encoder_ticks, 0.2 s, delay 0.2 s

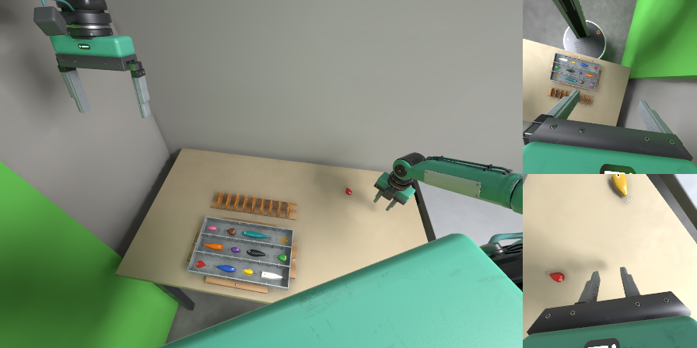R joints 15 74 -47 85 75 -58 -107, 430 -611 897, 0 0 -100, -91 -41 0, 39. L joints 132 15 -131 83 140 -89 22, 583 114 1380, -24 14 -96, 41 91 3, 110. Torso joints 863. Base. Head -19 50. Camera 128 -28 1648, 60 -21 -77, -32 -95 0
2220,2890,1512,3010,2905,1384,831,39,3547,2217,557,2994,3640,1036,2294,110,863,0,0,2048,1833,2622

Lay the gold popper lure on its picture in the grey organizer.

2276,2839,1536,2753,2986,1355,421,39,3547,2218,556,2994,3640,1036,2293,110,863,0,0,2048,1832,2622
